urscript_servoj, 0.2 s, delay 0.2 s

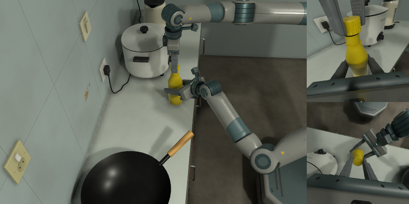R joints 90 3 -64 45 -109 108 -144, 773 -47 219, 0 0 -100, -7 100 0, 37. L joints 46 12 -45 92 -150 56 13, 789 -58 86, 68 -54 -50, -62 -78 0, 64. Torso joints 657. Camera 636 1018 1150, 16 -67 -73, -99 -15 -8
servoj([1.5706, 0.0464, -1.1152, 0.7910, -1.9012, 1.8858, -2.5156]) # right
rq_move(182) # right
servoj([0.8073, 0.2174, -0.7844, 1.6033, -2.6101, 0.9819, 0.2214]) # left
rq_move(127) # left
set_torso([0.657])

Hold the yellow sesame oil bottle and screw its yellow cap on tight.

servoj([1.5586, 0.0583, -1.1507, 0.8061, -1.8764, 1.8583, -2.5062]) # right
rq_move(204) # right
servoj([0.8060, 0.2170, -0.7851, 1.5987, -2.6103, 0.9779, 0.2193]) # left
rq_move(143) # left
set_torso([0.658])
